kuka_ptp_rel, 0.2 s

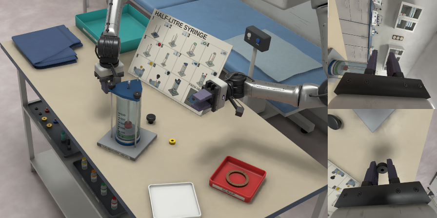R joints 57 34 -90 76 66 -66 -34, 534 -227 137, 0 -1 -100, 99 -15 0, 24. L joints 16 37 -69 110 -65 -66 9, 456 152 259, 100 -1 0, 0 0 100, 26. Torso joints 615. Base. Camera 1433 1037 1191, -55 -59 -59, -76 65 6

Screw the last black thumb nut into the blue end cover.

R: PTP_REL {A1 4.14, A2 2.94, A3 0.05, A4 6.84, A5 1.94, A6 -4.24, A7 2.65}
R: GRIP(12.2)
L: PTP_REL {A1 0.00, A2 -0.01, A3 0.00, A4 -0.05, A5 -0.02, A6 0.02, A7 0.04}
